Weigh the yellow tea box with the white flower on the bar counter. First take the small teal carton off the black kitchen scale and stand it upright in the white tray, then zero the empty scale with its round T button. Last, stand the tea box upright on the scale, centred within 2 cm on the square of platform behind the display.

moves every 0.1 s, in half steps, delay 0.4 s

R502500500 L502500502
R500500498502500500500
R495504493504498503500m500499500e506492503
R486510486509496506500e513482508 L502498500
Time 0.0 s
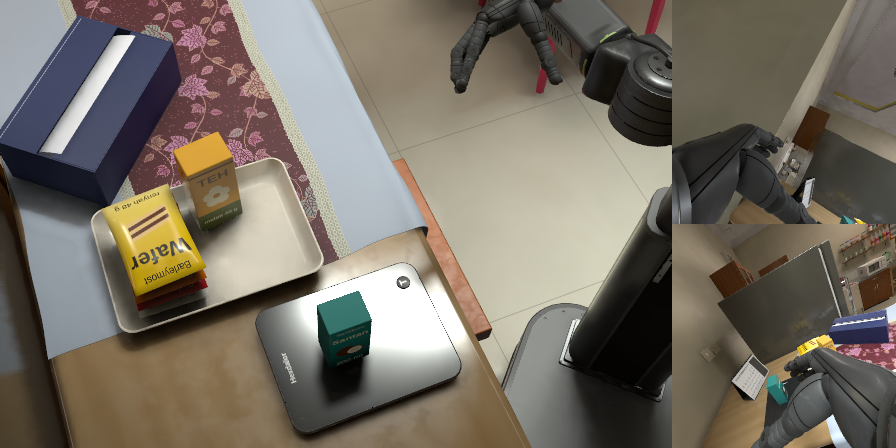C560 R545685398503539408400509501080t513490603i518589604m503590605r489590602l476588586e564725487 L631690314407513533536537586081t513510603i518411604m503411605r489410602l476412586e722756314

R476516474513496508500e516470511
R466526460520494513500t500504501i500498501m500499500r500499500l500499500e504458503
R454532448526492516500t500509502i500496501m500498500r500498500l500499501e494444497
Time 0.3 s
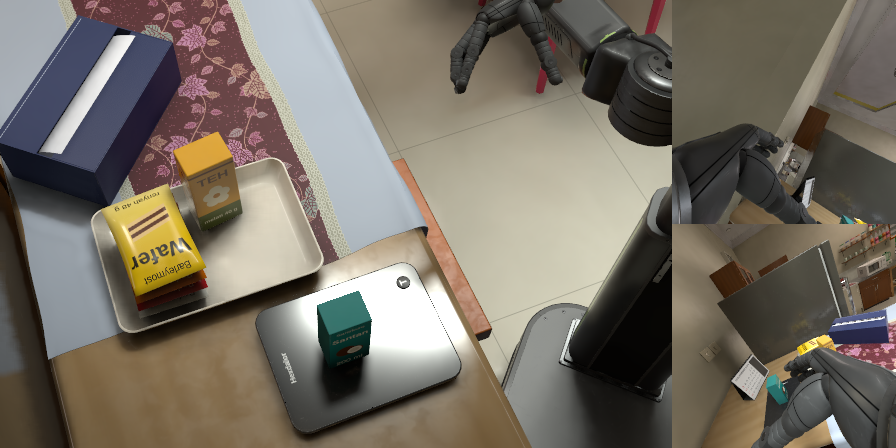C560 R545686398503539408400509501080t513490603i518589604m503590605r489590602l476588586e564725487 L631690315407513533536537586081t513510603i518411604m503411605r489410602l476412586e722756314

R445538438531490519500t500504501i500497501e478436486
R440542433533488522500t500499500r500498500l500498501e462438473
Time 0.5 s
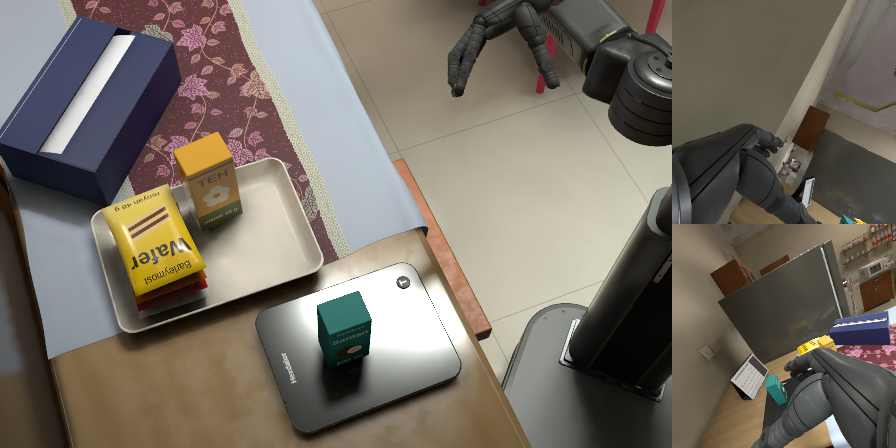C560 R544686397503541409400508500080t513490603i518589604m503589605r489590602l476588586e565724487 L631690315407513533536537586081t513510603i518411604m503411605r489410602l476412586e722756314

R441544429535488522500t500496499i500501500r500499500l500499501e444444460
R441544427535488522500t500498500m500499500r500499500e432454448
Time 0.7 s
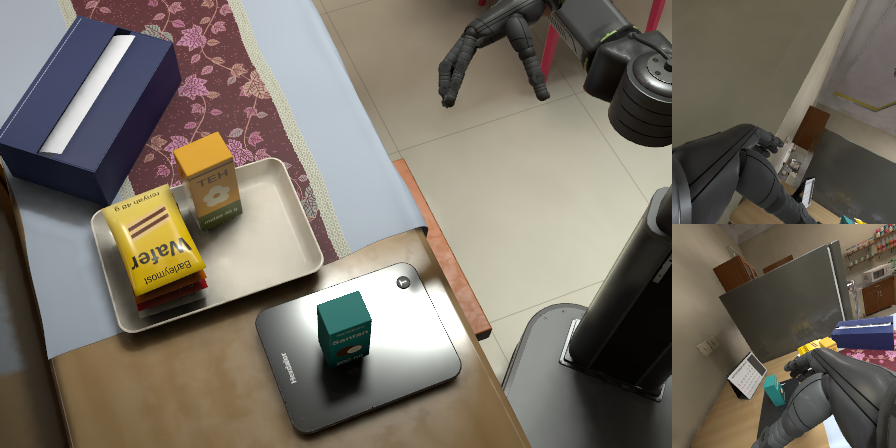C560 R541689394503546411400504499080t513490604i518589604m503589605r489590602l476587586e566720488 L631690314407513533536537586081t513510603i518411604m503411605r489410602l476412586e721756313

R441546427535488522500e427462439
R441546429535488524500i500499500m500499500r500499500l500499500e426474433
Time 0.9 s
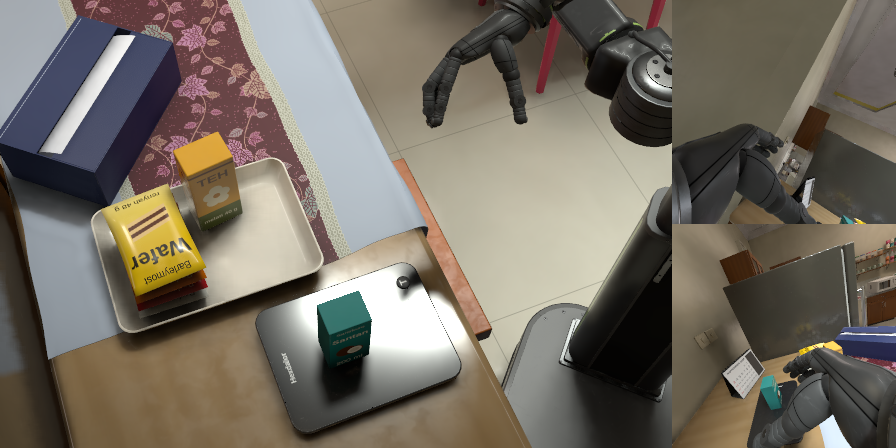C560 R536692389503555416400499495078t513496605i518586605m503587605r490588602l476587586e565714487 L631690314407513533536537586081t513510603i518411604m503411605r489410602l476412586e722756314

R441544429535490524500e427478427
R441544429535490524500l500502499e435474426
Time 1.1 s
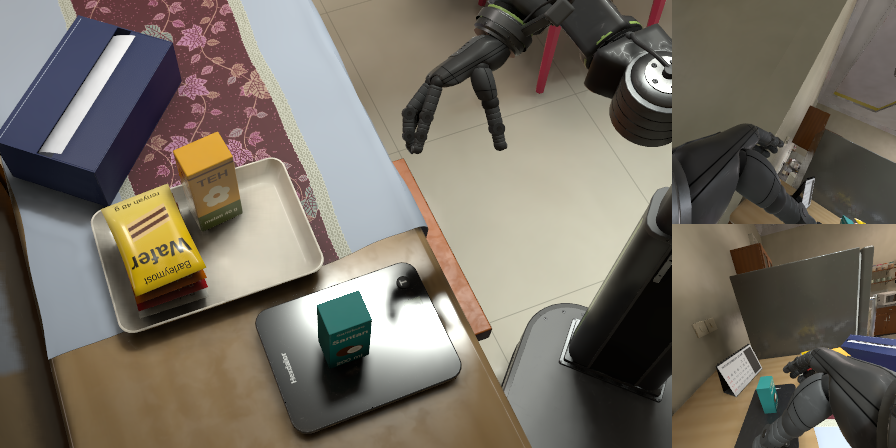C560 R530696383503564423401493491080t513493604i518586605m503587605r490587602l476586587e560709484 L631690314407513533536537586081t513510603i518411604m503411605r489410602l476412586e722756313

R443544430533490522500t500501500m500499500l500498501e442474423
R446542434533490522500i500499500r500499500l500498501e450476425
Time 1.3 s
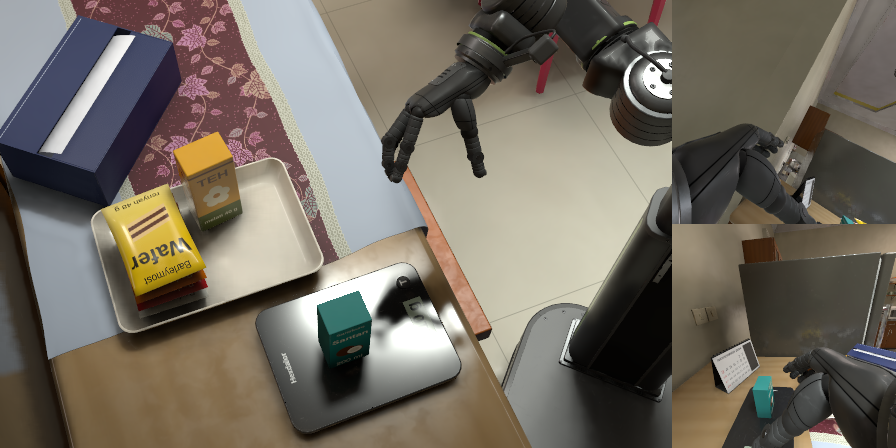C560 R526700378502570429401489487080t513492604i518587605m503587605r490587602l476586587e553706478 L631690314407513533536537586081t513510603i518411604m503411605r489410602l476412586e722756313

R455536442527490519500l500499501e459482432
R463530453522492516500e469484442
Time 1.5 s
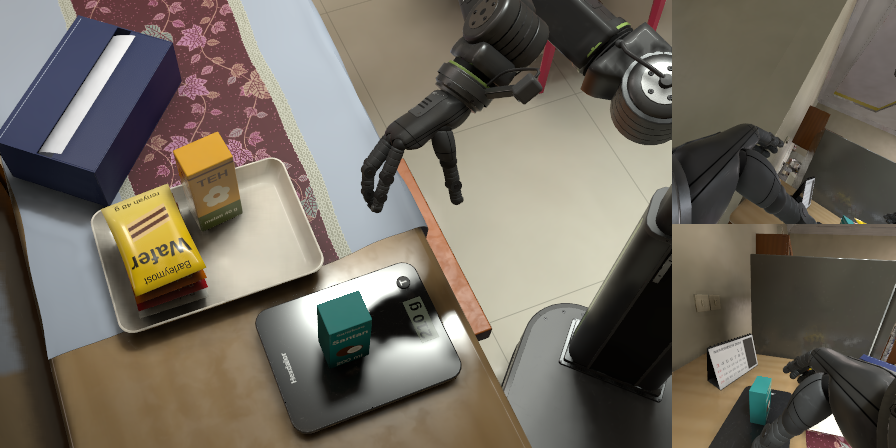C560 R519705370499579439403483480080t513493604i518585605m503586605r490586602l477585587e547703472 L631690314407513533536537586081t513510603i518411604m503411605r489410602l476412586e722756313

R473522465516494513500l501500500e481484458
R481514479511496510500l500499500e489486470
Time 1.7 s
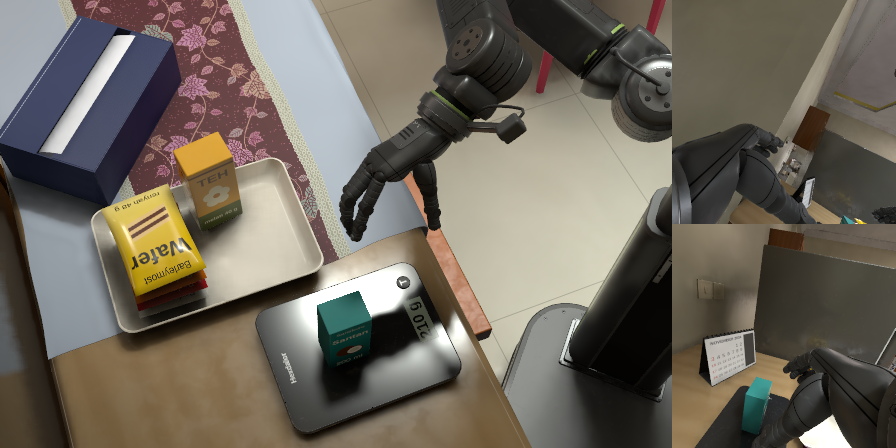C560 R513709364495585448405479475080t513493604i518585605m503586605r490586602l476586587e541701465 L631690314407513533536537586081t513510603i518411604m503411605r489410602l476412586e722756314

R492506488e495490483
hold
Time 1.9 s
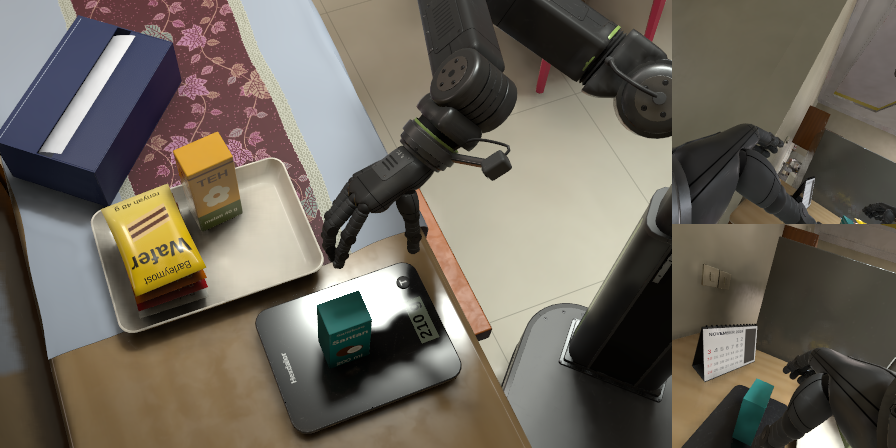C560 R508713359492590456408477470078t513494604i518584605m503585605r490585602l476584588e537699459 L631690314407513533536537586081t513510603i518411604m503411605r489410602l476412586e722756314

Rl500501500
hold
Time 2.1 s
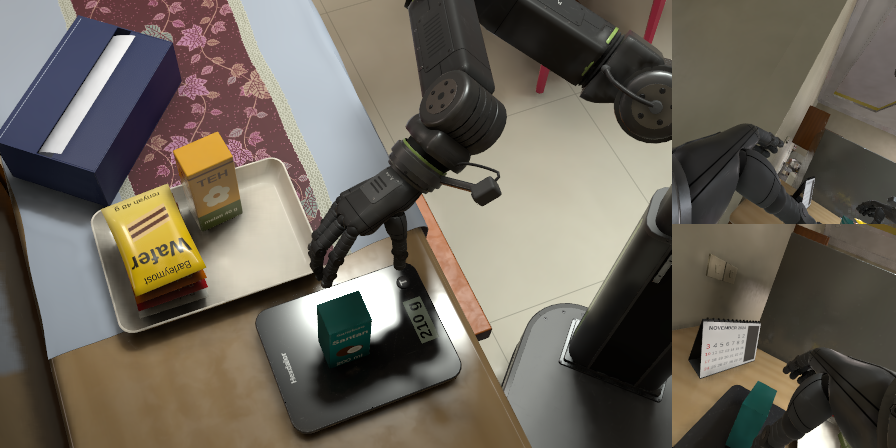C560 R506715356490591460409475467078t513494604i518584605m503585605r490585602l476585587e535698455 L631690314407513533536537586081t513510603i518411604m503411605r489410602l476412586e722756314

hold
hold
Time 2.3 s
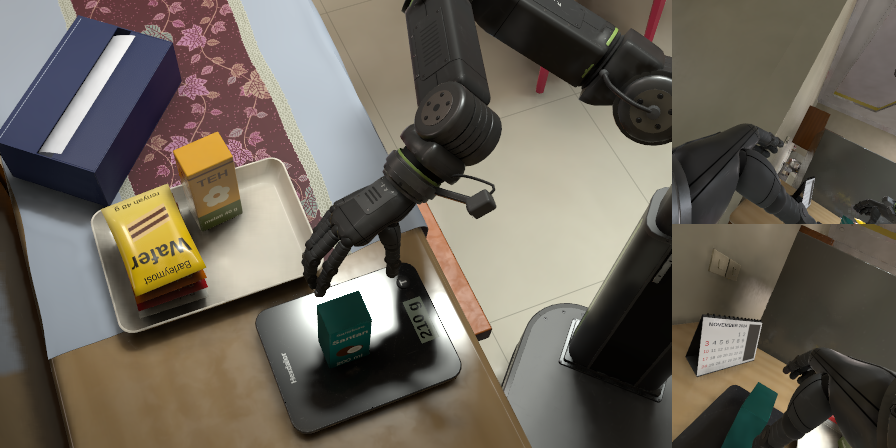C560 R504717354488592464410474465078t513494604i518584605m503585605r490585602l477584588e535697453 L631690314407513533536537586081t513510603i518411604m503411605r489410602l476412586e722756314

hold
R504498503
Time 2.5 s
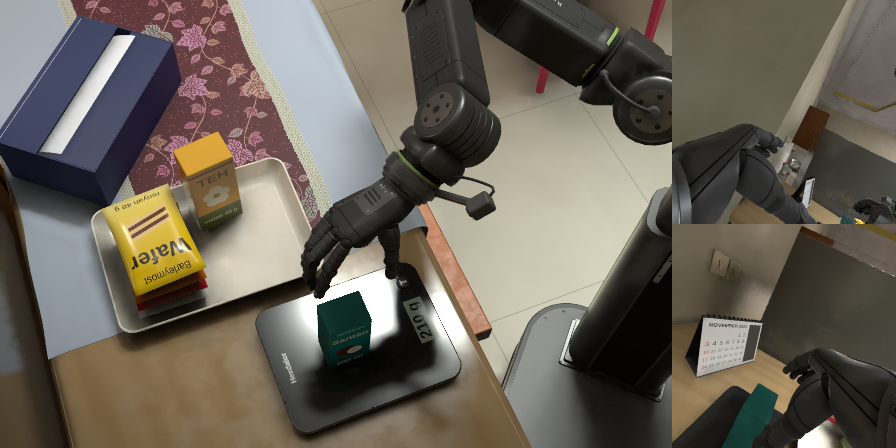C560 R504717353487592463410474465078t513494604i518584605m503585605r490585602l476585587e535696453 L631690314407513533536537586081t513510603i518411604m503411605r489410602l476412586e722756314

R506496503
hold
hold
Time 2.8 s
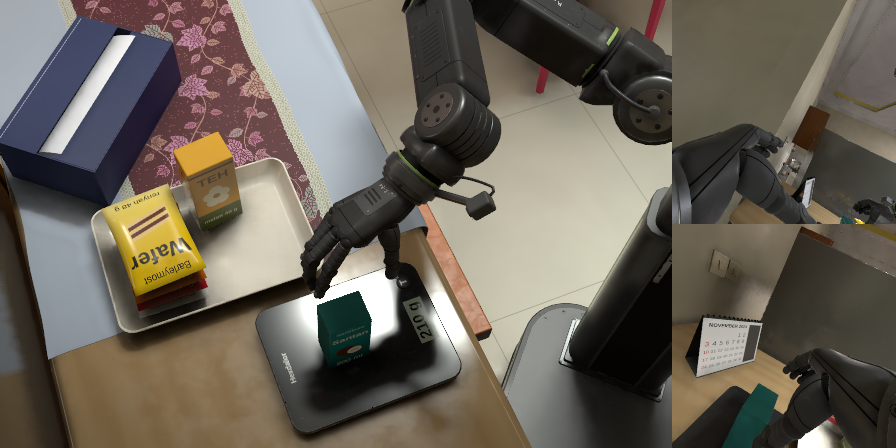C560 R504717353487592463410474465078t513494604i518584605m503585605r490585602l477585588e535696453 L631690314407513533536537586081t513510603i518411604m503411605r489410602l476412586e722756314

hold
R502504500t500503500i500497500m500497500r500497500l500498501
R501512496502500500500t500505501m500499500r500496500l500497502
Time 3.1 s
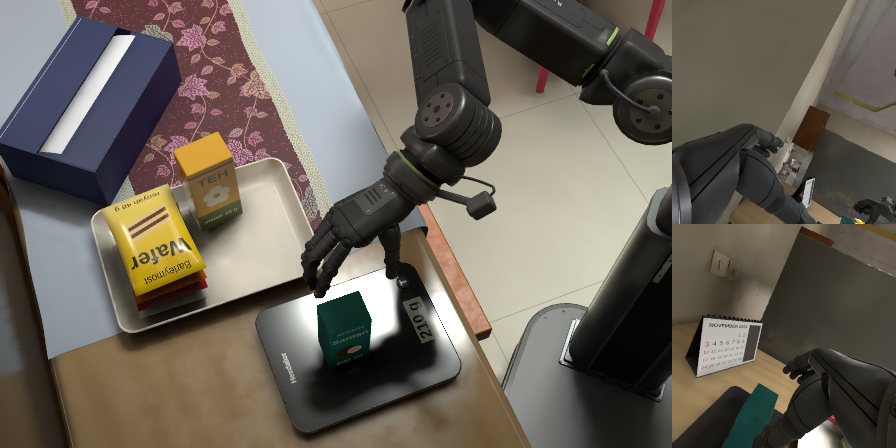C560 R504717353487592463410474465078t513494604i518584605m503585605r490585602l477585588e535696453 L631690314407513533536537586081t513510603i518411604m503411605r489410602l476412586e722756314

R497528491t500512502i500494501m500497500
R496540485t500502500i500498500m500496500r500497500l500498501
R495550481t500503500i500498500m500498500
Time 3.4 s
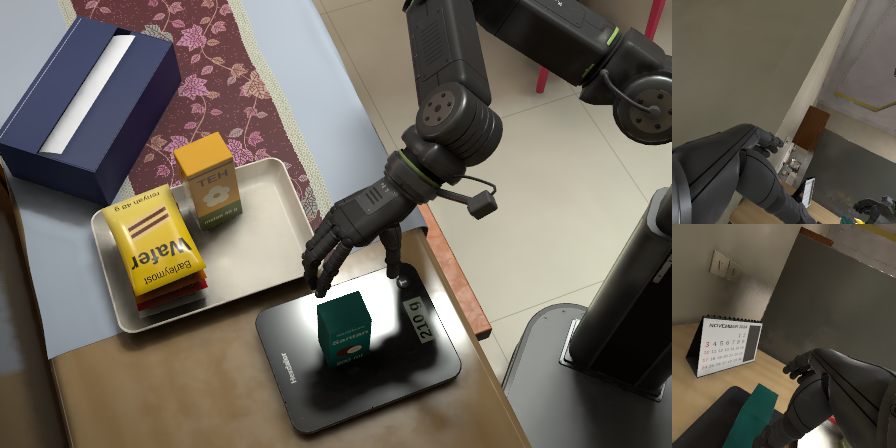C560 R504717353487592463410474465078t513494604i518584605m503585605r490585602l477585588e535696453 L631690314407513533536537586081t513510603i518411604m503411605r489410602l476412586e722756314

R495552481t500496499m500498500r500498500l500499500
R495546483t499500500i500499500
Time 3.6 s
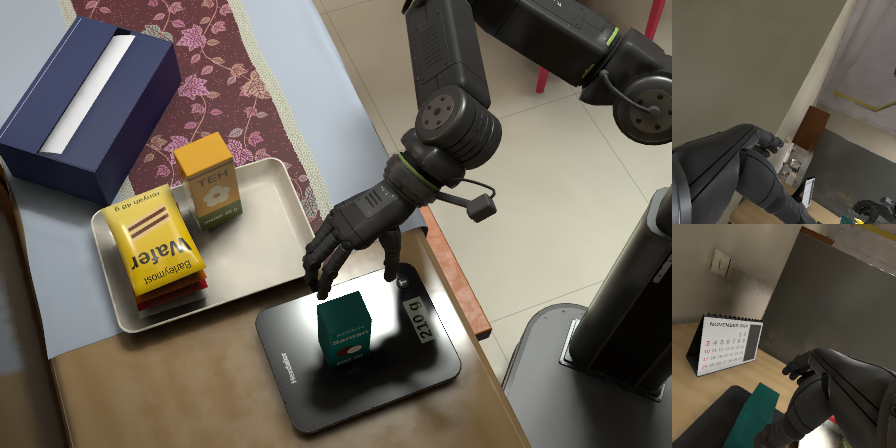C560 R504717353487592464410474465073t513497605i518582605m503584605r490583602l477583588e534696453 L631690314407513533536537586081t513510603i518411604m503411605r489410602l476412586e722756314

R496538487t500507500i500495500m500496500r500494500l500495502
R499526492t500502499i500496500m500495500r500495500l500499501
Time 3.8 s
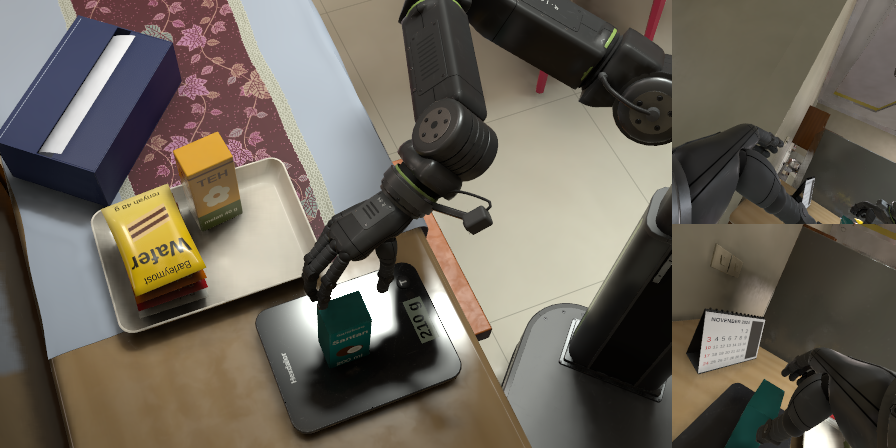C560 R503722351487593464410474465066t513502605i518579606m503581605r490581602l477581590e533698452 L631690314407513533536537586081t513510603i518411604m503411605r489410602l476412586e722756314

R501516496t500501499i500496500m500495500r500496500l500497501
R502508498i500499500m500499500l500498501
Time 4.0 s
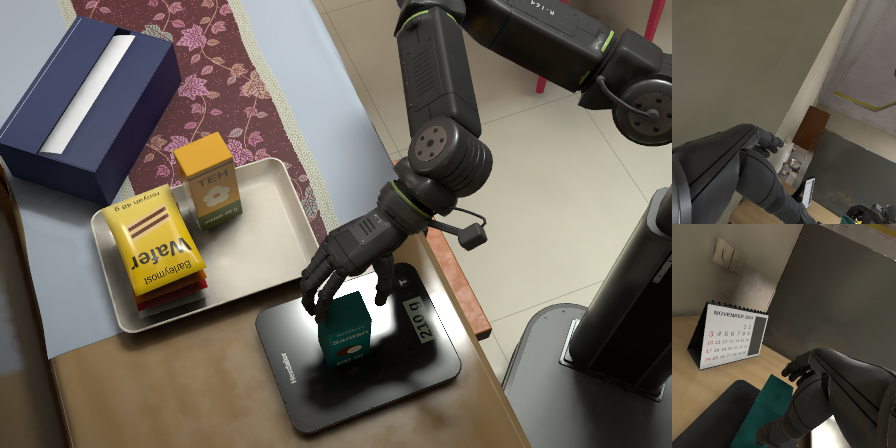C560 R503727349487593464410474465066t513500605i518579606m503580605r490580602l477580590e532700450 L631690314407513533536537586081t513510603i518411604m503411605r489410602l476412586e722756314

Rt500508500i500495500m500498500r500495500l500494501
Rt501518500i500491500m500496500r500496500
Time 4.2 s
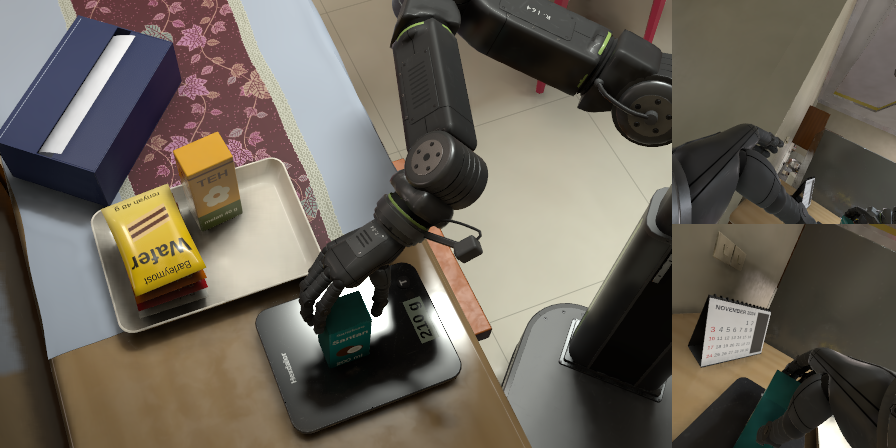C560 R502730348487593464410474465063t512502605i518577606m503579605r490578602l477579590e531702449 L631690314407513533536537586081t513510603i518411604m503411605r489410602l476412586e722756314

Ri500491500l500497500
Rt501517499i500490500m500496500
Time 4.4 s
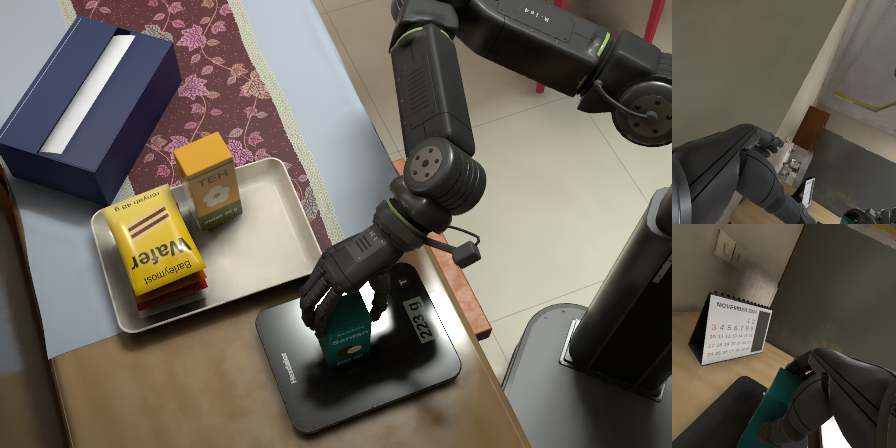C560 R502732348487592464410474465059t513504605i518575605m503576605r490575602l477577591e530703448 L631690314407513533536537586081t513510603i518411604m503411605r489410602l476412586e722756314

R504496503t501517498i500489500r500497500
R502490502t501521496i500485498m500494499r500496500l500498500
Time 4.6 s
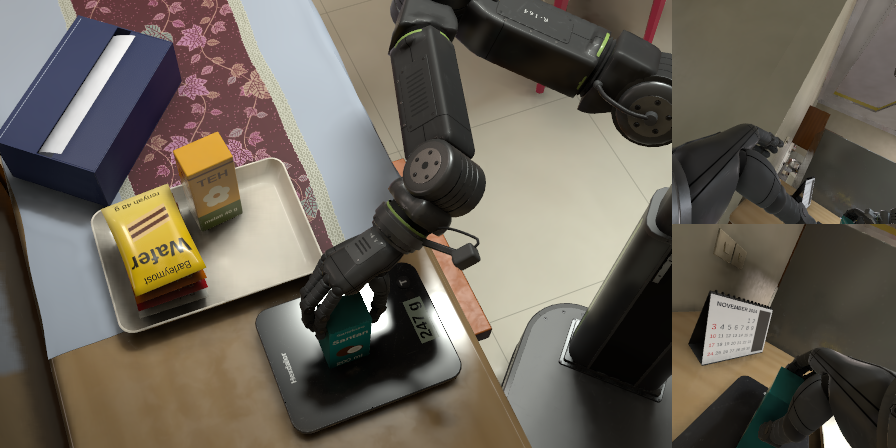C560 R502732347487592464410474465054t513507605i518573605m503575605r490572602l477573592e530704448 L631690314407513533536537586081t513510603i518411604m503411605r489410602l476412586e722756314

R500480502500502502500m500494499l500496500
R492464511500504502500t501522495i499485498m500494499l500495500
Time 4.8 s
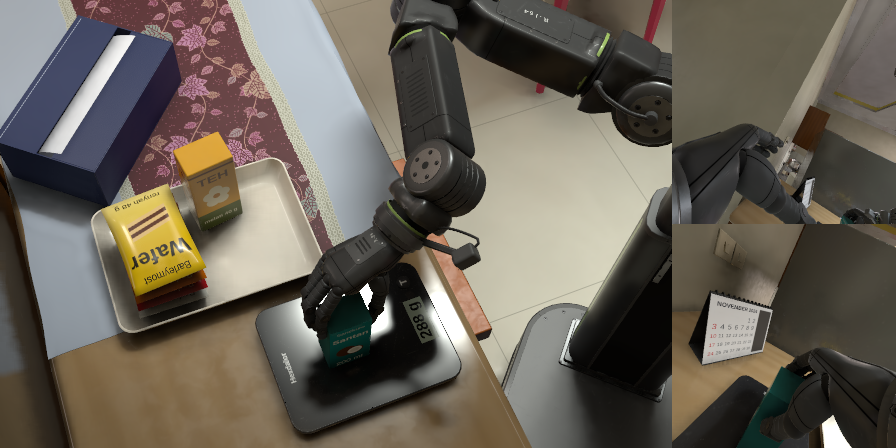C560 R502732347487593464410474465050t513509605i518572605m504572605r490571602l477571592e530704448 L631690314407513533536537586081t513510603i518411604m503411605r489410602l476412586e722756314

R485454520500506500500t501523496i499487499
R474452532500514500500
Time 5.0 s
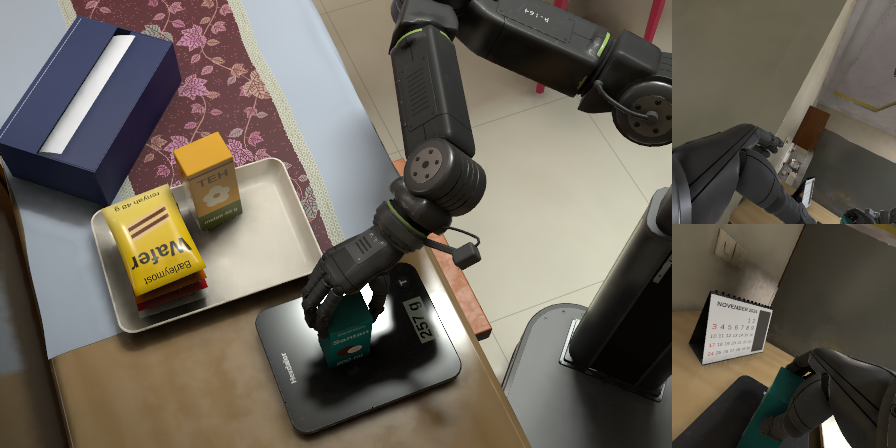C560 R502732347487593464410474465049t513509605i518572606m504571605r490571602l477572592e530704448 L631690314407513533536537586081t513510603i518411604m503411605r489410602l476412586e722756314

R467462537500524500500e513464506
R468474535500534502500e516450501
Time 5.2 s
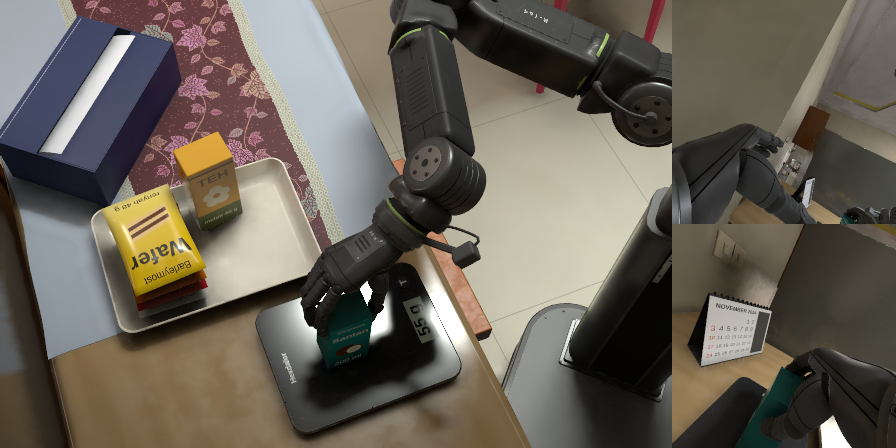C560 R502731347487593464410474465048t513509605i518570605m504570605r490570602l477569592e530704448 L631690314407513533536537586081t513510603i518411604m503411605r489410602l476412586e722756314

R473484530500540502500e516438488
R477488527500542502500e517434481
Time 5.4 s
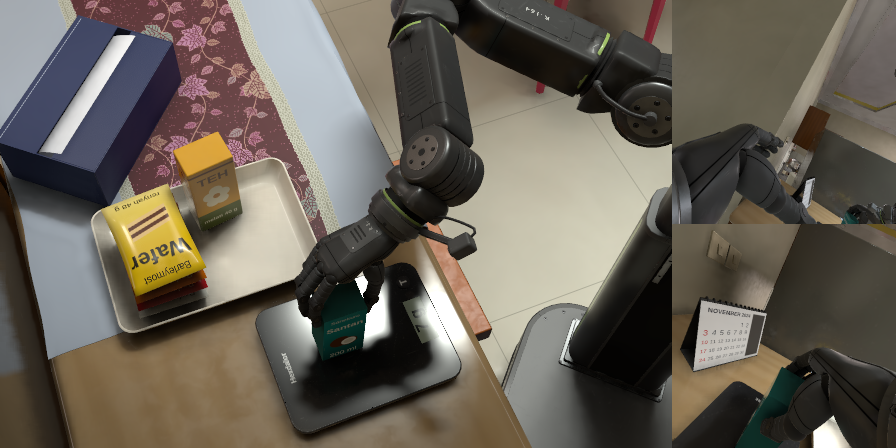C560 R500727349486593465410474466048t513509605i517570605m503570605r490570602l477567592e531702448 L631690314407513533536537586081t513510603i518411604m503411605r489410602l476412586e722756314

R477490527500544502500e520428475
R473490530500544502500e523430469
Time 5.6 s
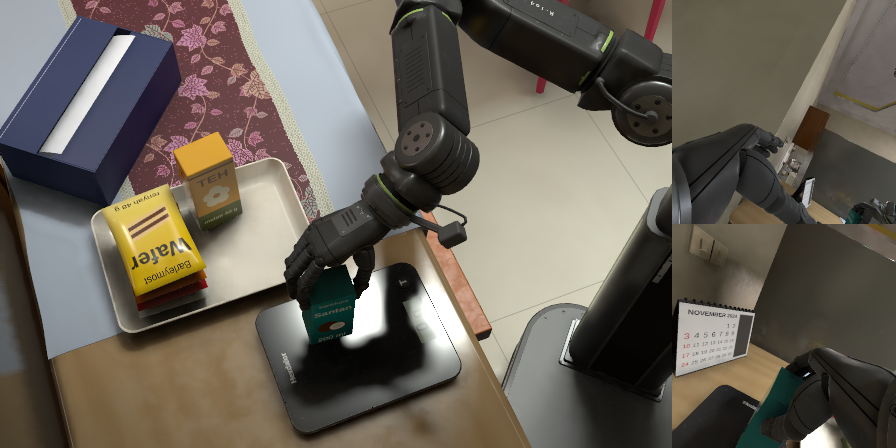C560 R496723353484593466407474475048t512509605i517570605m503570605r490570602l477566592e532700449 L631690314407513533536537586081t513510603i518411604m503411605r489410602l476412586e722756314

R468492533500544500500e524432465
R465492537500544500500e524436463
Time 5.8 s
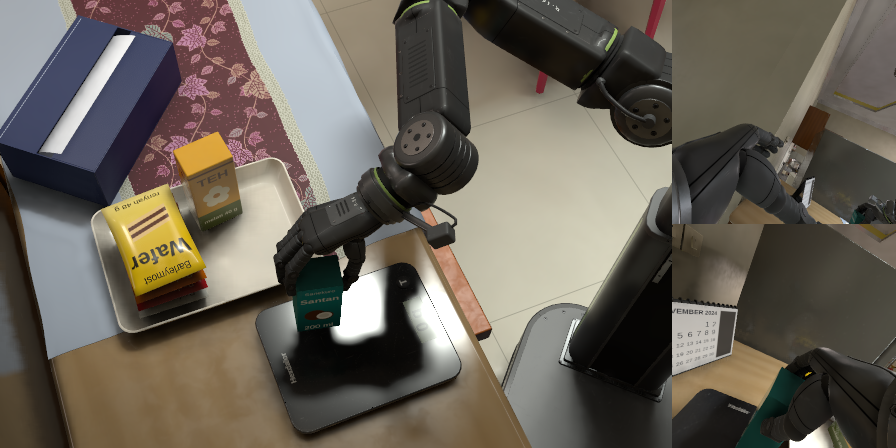C560 R493722355479592468404474487048t512509605i517570605m503570605r490570602l477566592e533695449 L631690314407513533536537586081t513510603i518411604m503411605r489410602l476412586e722756313

R463492538500546500500e525440460
R463494538500546502500e524444453
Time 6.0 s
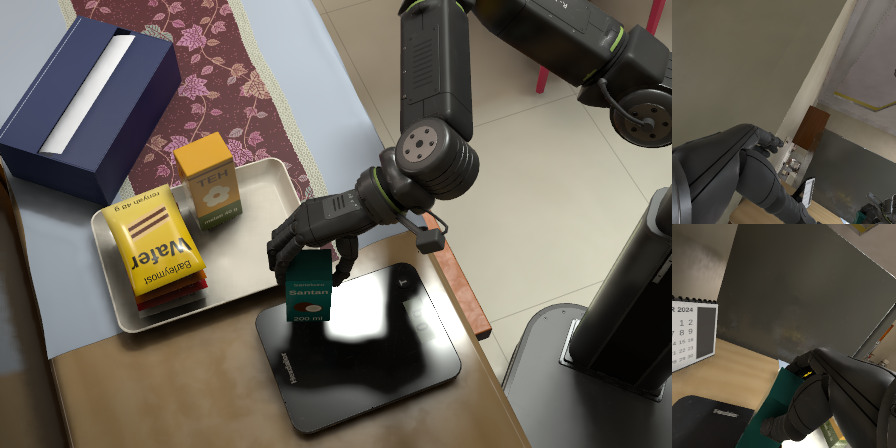C560 R490722357475592471404473500048t512509605i517570605m503570605r490570602l477566592e535689447 L631690314407513533536537586081t513510603i518411604m503411605r489410602l476412586e722756314

R466496535500544502500e521450447
R468498531502544500500e520454440
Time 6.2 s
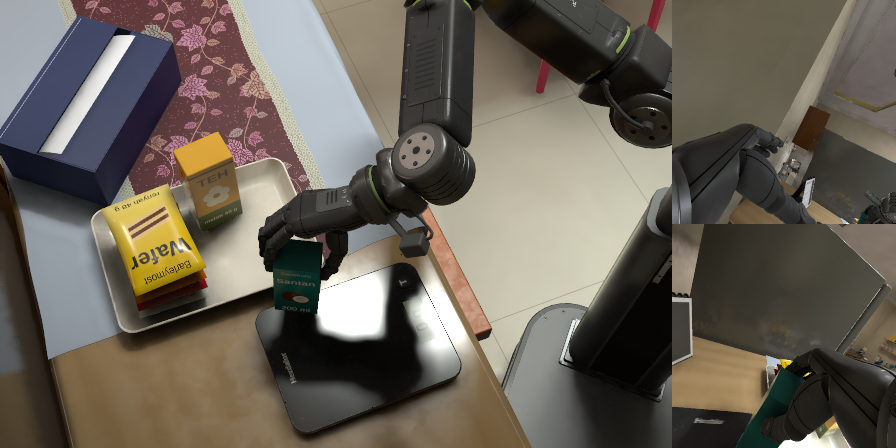C560 R487721360471592475404474513048t512509605i517570605m503570605r490570602l477566592e537683444 L631690314407513533536537586081t513510603i518411604m503411605r489410602l476412586e722756313

R473500530500544500500e519460434
R475500526500544500500e518464430
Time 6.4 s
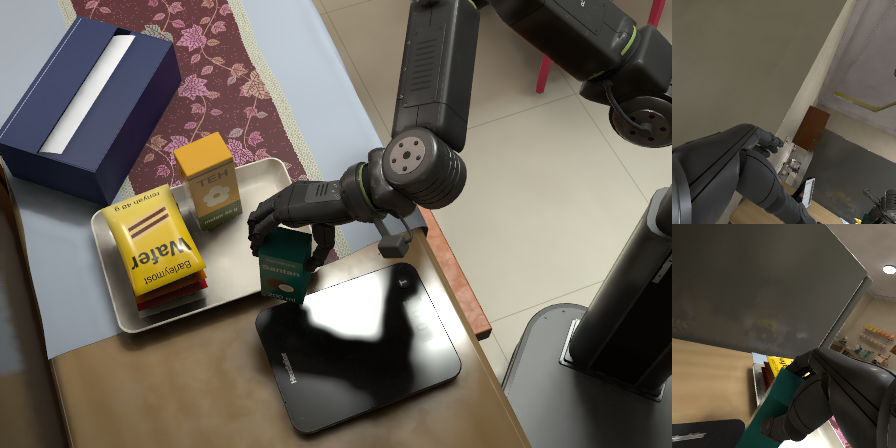C560 R484721363469592478406474523048t512509605i517570605m503570605r490570602l477566592e539677441 L631690314407513533536537586081t513510603i518411604m503411605r489410602l476412586e722756314

R475502526500544502500e516472428
R468510531502540502500e509484435
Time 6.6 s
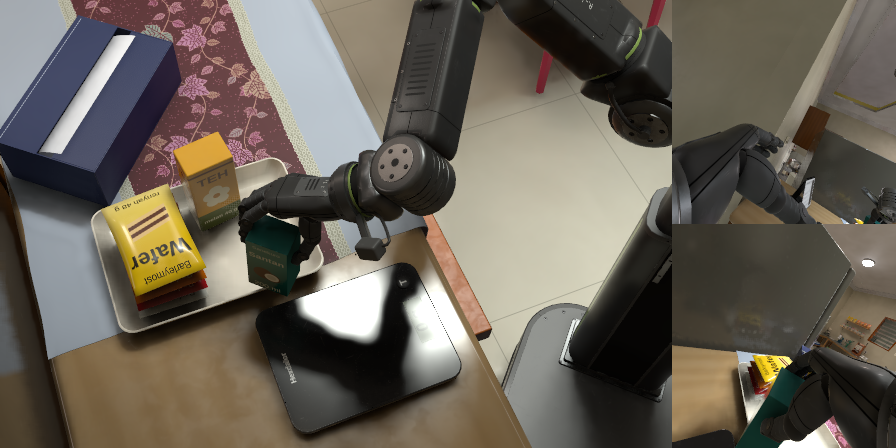C560 R480721367465592483412474539048t512509605i517570605m503570605r490570602l477566592e541673437 L631690314407513533536537586081t513510603i518411604m503411605r489410602l476412586e722756313

R462520536502534502500e496502451
R466536535500524500500e483516469
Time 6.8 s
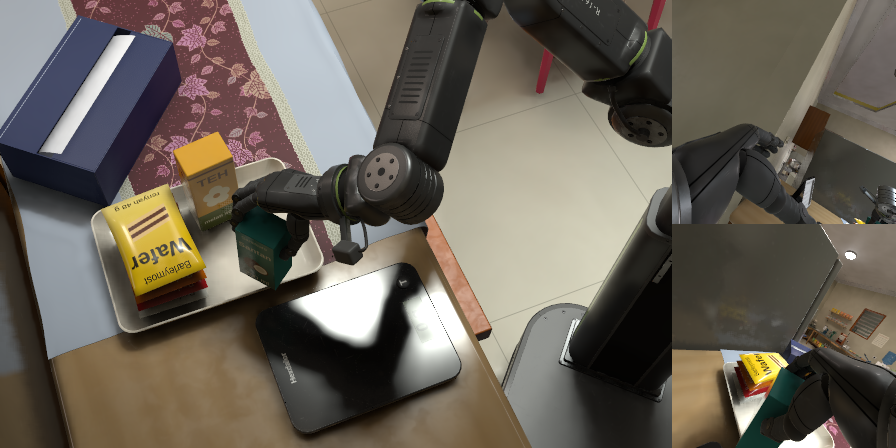C560 R477721369464592488416474548048t512509605i517570605m503570605r490570602l477566592e543669431 L631690314407513533536537586081t513510603i518411604m503411605r489410602l476412586e722756313

R477548527500516500500
R489546516500510500500
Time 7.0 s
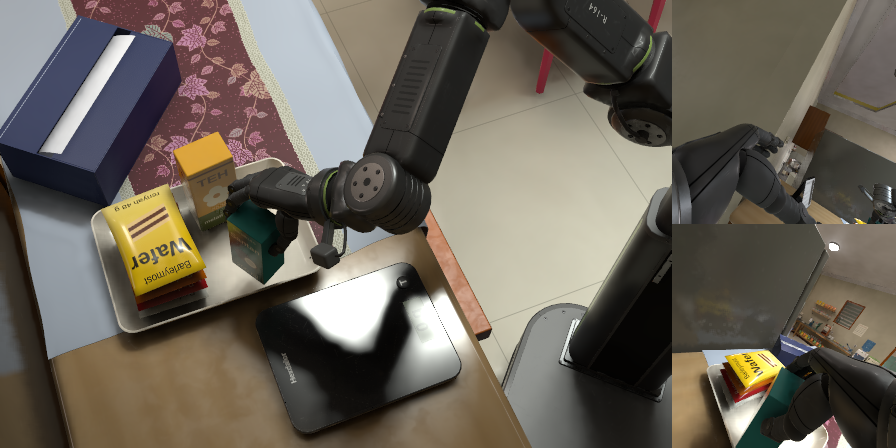C560 R474722372462592494426474562048t512509605i517570605m503570605r490570602l477566592e544666426 L631690314407513533536537586081t513510603i518411604m503411605r489410602l476412586e722756313

R499532508
R504514503
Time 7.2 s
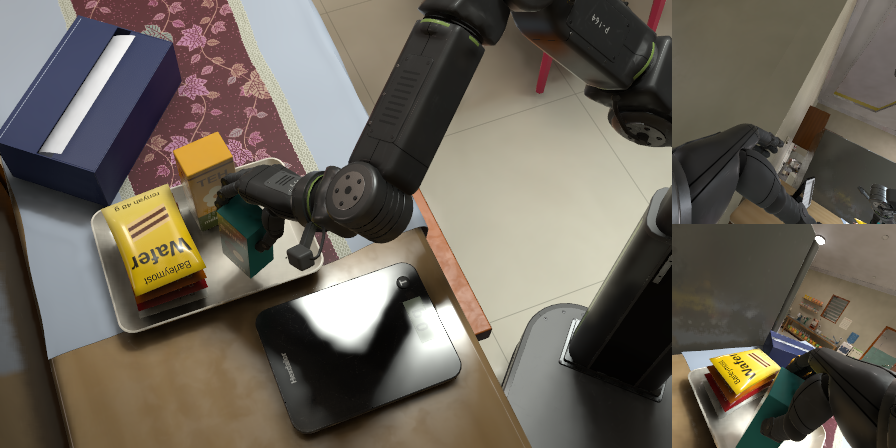C560 R470724375461592498432473569048t512509605i517570605m503570605r490570602l477566592e544666421 L631690314407513533536537586081t513510603i518411604m503411605r489410602l476412586e722756313

hold
hold
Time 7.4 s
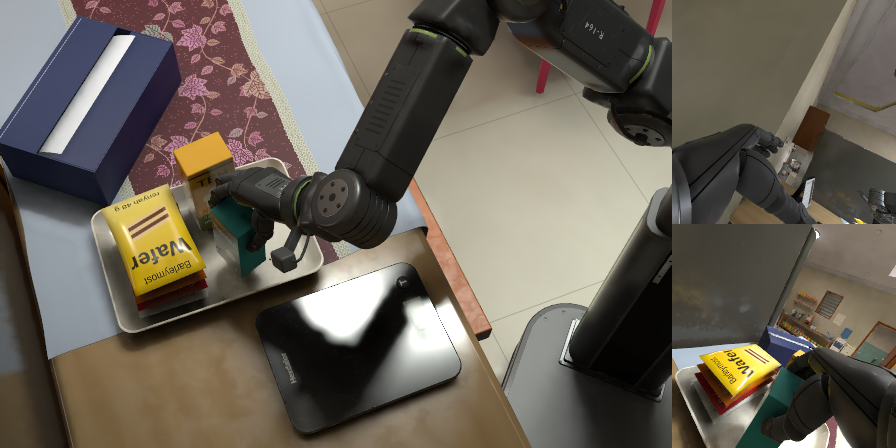C560 R468729377462592500435473572048t512509605i517570605m503570605r490570602l477566592e543667419 L631690314407513533536537586081t513510603i518411604m503411605r489410602l476412586e722756313

hold
hold
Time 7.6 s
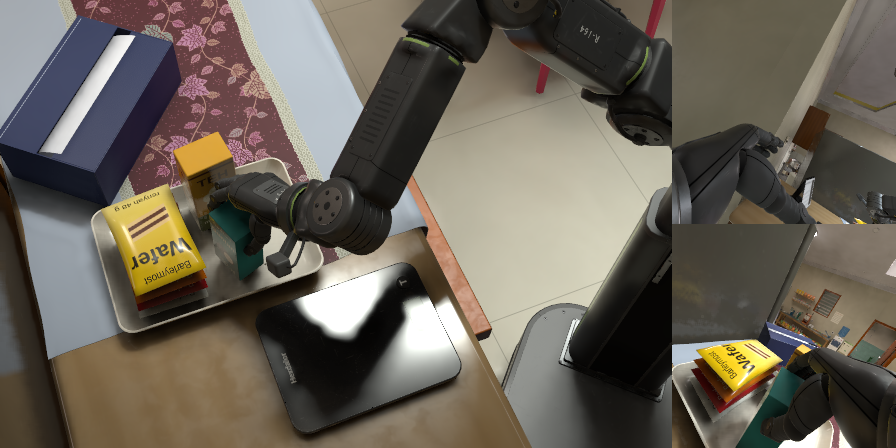C560 R468732378462592500437473573048t512509605i517570605m503570605r490570602l477566592e541669418 L631690314407513533536537586081t513510603i518411604m503411605r489410602l476412586e722756313

R502498502498500498500
R500500502
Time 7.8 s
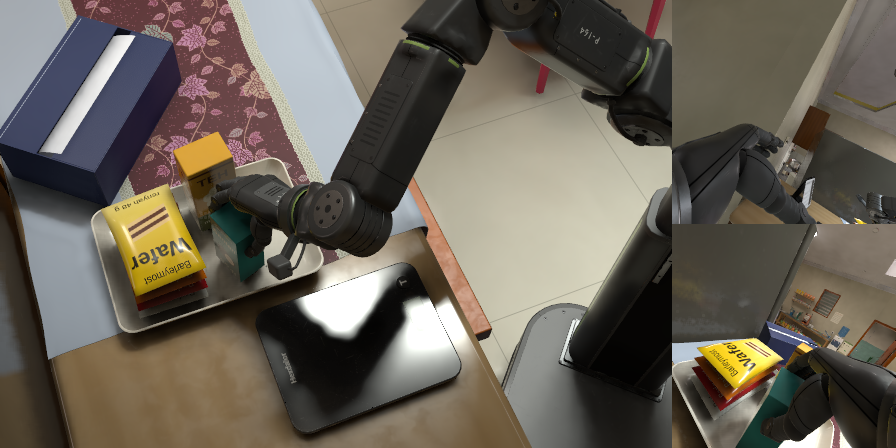C560 R468733378461592500437473573048t512509605i517570605m503570605r490570602l477566592e541669418 L631690314407513533536537586081t513510603i518411604m503411605r489410602l476412586e722756313

R499504504497500495500
R499506504497500495500
R501506504
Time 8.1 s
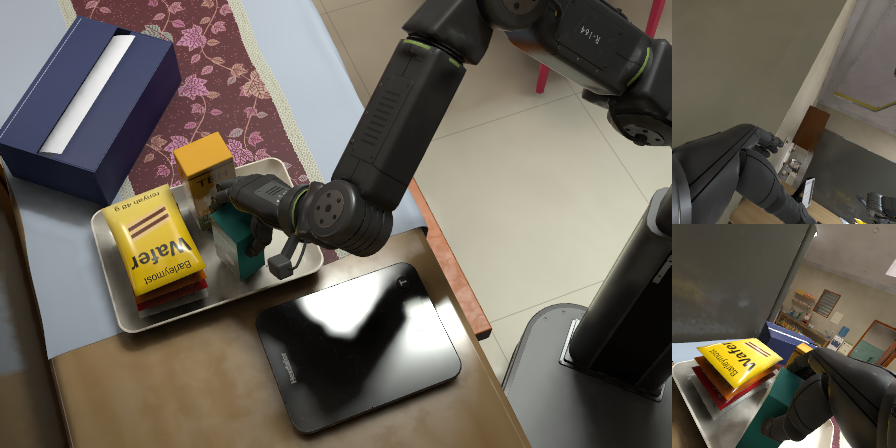C560 R468733378461592500437473573048t512509605i517570605m503570605r490570602l477566592e541669418 L631690314407513533536537586081t513510603i518411604m503411605r489410602l476412586e722756313

R502506502t501518498i500490500m500497500
Rt500506500i500497500m500499500r500499500
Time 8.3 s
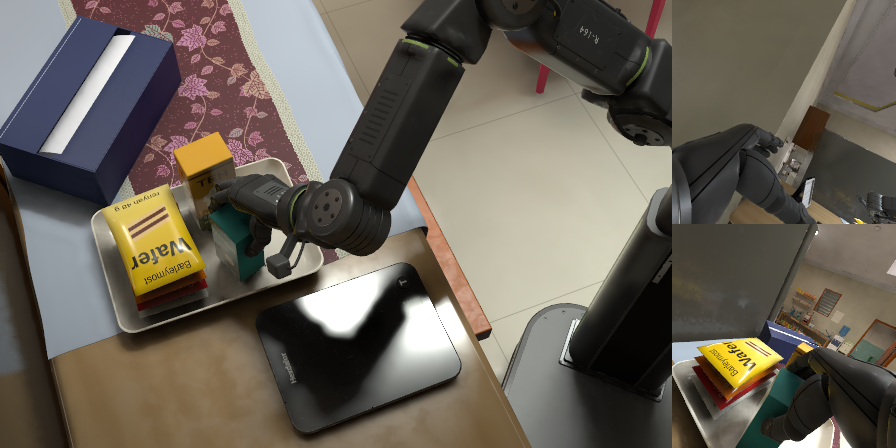C560 R468733378462593500436474573048t512509605i517570605m503570605r490570602l477566592e541669418 L631690314407513533536537586081t513510603i518411604m503411605r489410602l476412586e722756313

Rt500499500i500501500m500501500r500501500l500501500
Rt500499500i500501500m500501500r500502500l500502500
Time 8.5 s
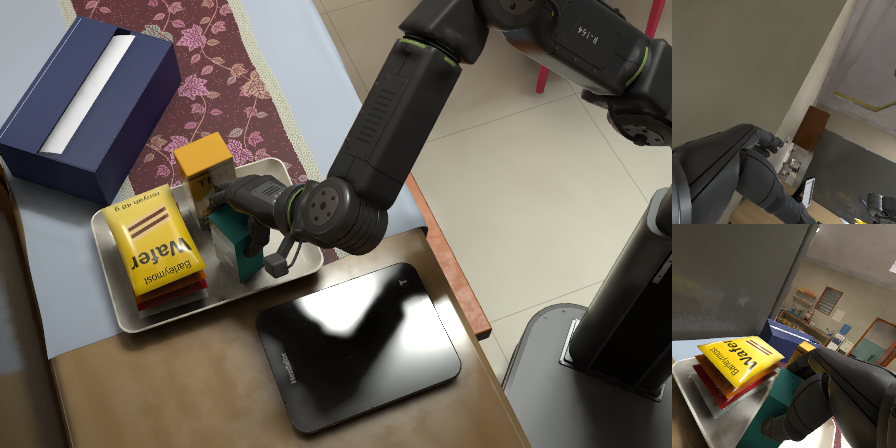C560 R467734378464593499436476573048t512509605i517570605m503570605r490570602l477566592e540670419 L631690314407513533536537586081t513510603i518411604m503411605r489410602l476412586e722756313

Rt500499500i500502500m500502500r500502500l500503500
Rt500498500i500502500m500503500r500503500l500503500
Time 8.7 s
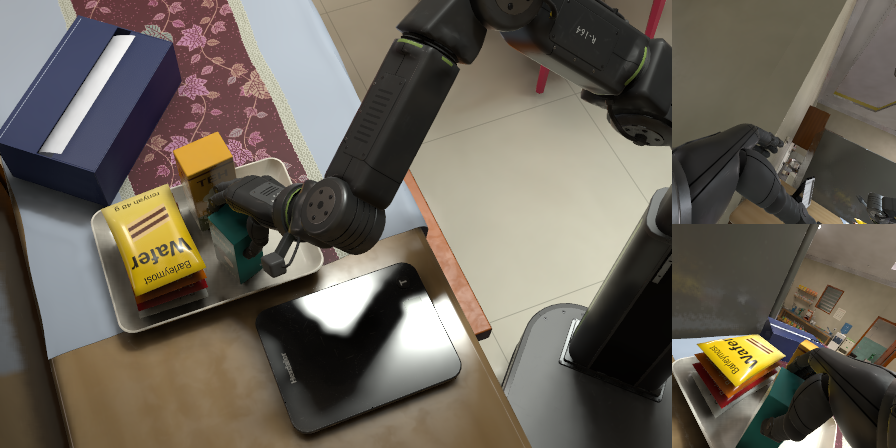C560 R467735378464593499436477573049t512509605i517570605m503570605r490570602l477566592e540670419 L631690314407513533536537586081t513510603i518411604m503411605r489410602l476412586e722756313

Rt500494500i500505500m500506500r500506500l500506500
Rt500490500i500512500m500510500r500510500l500513497
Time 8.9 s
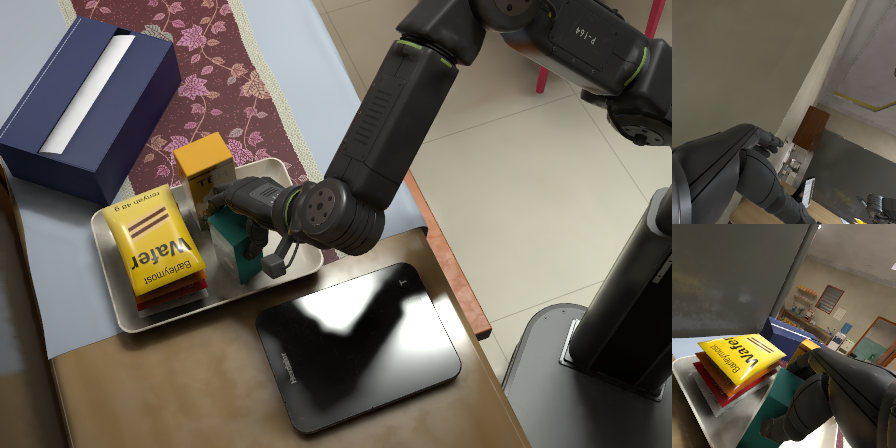C560 R467735378464593499436477573051t512507605i517571605m503571605r490570602l477566592e540671418 L631690314407513533536537586081t513510603i518411604m503411605r489410602l476412586e722756314

Rt500490500i500512500m500509500r500510500l500512496
Ri500509499m500506500l500508497
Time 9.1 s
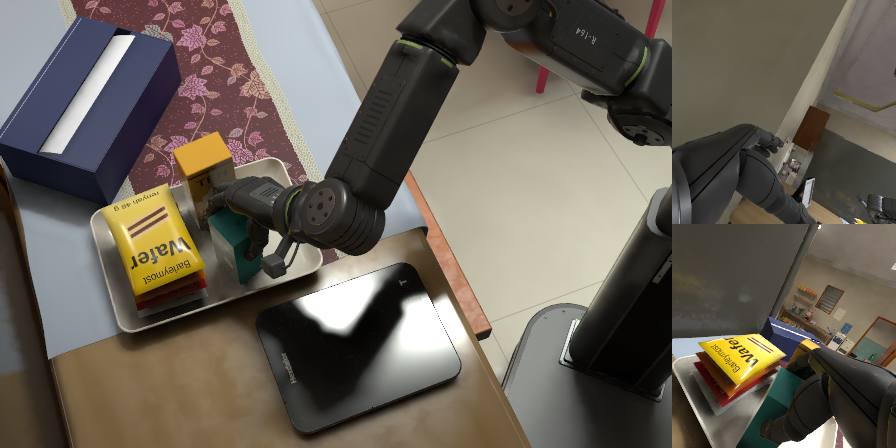C560 R467735378464593499436477573053t512507605i517572605m503572605r490571602l477568592e540671418 L631690314407513533536537586081t513510603i518411604m503411605r489410602l476412586e722756314

R504496503i500500499
R504488503i500497500
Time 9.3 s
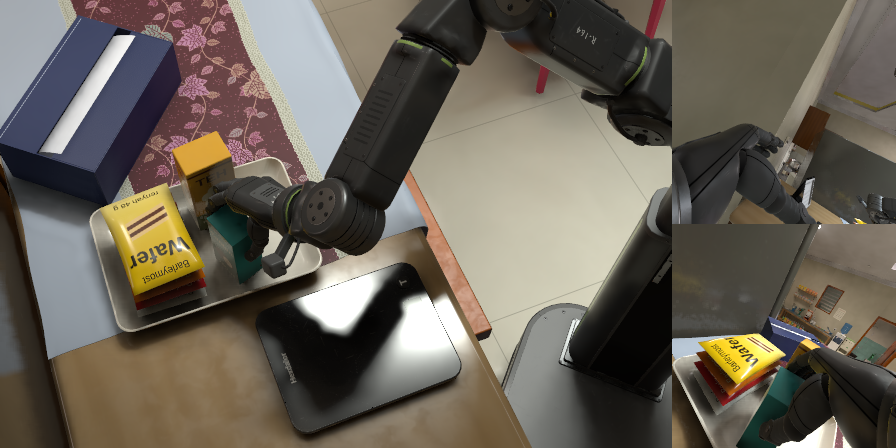C560 R467735378464593499436477573057t512505605i517575605m503574605r490574602l477571592e540671418 L631690314407513533536537586081t513510603i518411604m503411605r489410602l476412586e722756314

R504476503500498500500t500501500m500499500r500499500
R506456501500496500500t500503501i500498501
